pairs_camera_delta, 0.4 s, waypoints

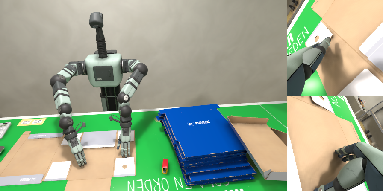R -335 331 906, 3 86 51, 57 40 -72, 81, tips 13 -7 103, 18 89 104, 3 90 105, -11 90 102. L -110 280 973, -1 71 70, -7 -70 71, 23, tips 46 -87 62, 22 -121 81, 4 -125 90, -15 -122 82. Base. Camera 766, -1 -85 -53

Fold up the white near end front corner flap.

R: position x=-1 y=+7 z=+8 rotation rx=+1.5 ry=-0.4 rz=+0.6 grip=-10 thumb thumb_x=+0 thumb_y=+2 thumb_z=+0 middle middle_x=+0 middle_y=-7 middle_z=+1 | L: position x=+1 y=-3 z=-18 rotation rx=-10.0 ry=+0.1 rz=-0.8 grip=+2 thumb thumb_x=+0 thumb_y=+0 thumb_z=+0 index index_x=+0 index_y=+0 index_z=-1 middle middle_x=+0 middle_y=-4 middle_z=-5 ring ring_x=+0 ring_y=+0 ring_z=+0 | base forward=+0 left=+0 turn_left=+0.0
